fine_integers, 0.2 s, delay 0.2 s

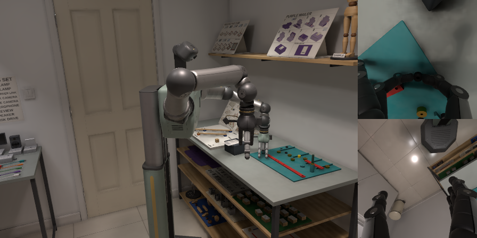R 378 -347 351, 0 -1 -100, 0 100 -1, 126, tips 0 -75 145, 23 74 147, 0 74 147, -23 74 147. L 519 432 9, -1 -3 -100, 12 99 -3, 15, tips 0 18 129, 23 -103 129, 0 -14 131, -23 -102 129. Base. Camera 338 -1481 800, -20 94 -27, 98 19 -5
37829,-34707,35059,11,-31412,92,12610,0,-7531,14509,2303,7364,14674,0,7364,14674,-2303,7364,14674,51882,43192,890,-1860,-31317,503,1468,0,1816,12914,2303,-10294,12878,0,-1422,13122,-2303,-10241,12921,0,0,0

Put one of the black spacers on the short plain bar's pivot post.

37861,-34722,35047,11,-31409,102,12610,0,-7528,14510,2303,7360,14675,0,7360,14675,-2303,7360,14675,51820,43057,758,-1876,-31297,570,0,0,1067,12337,2303,-9662,13405,0,314,11964,-2303,-9654,13409,-3,-8,2
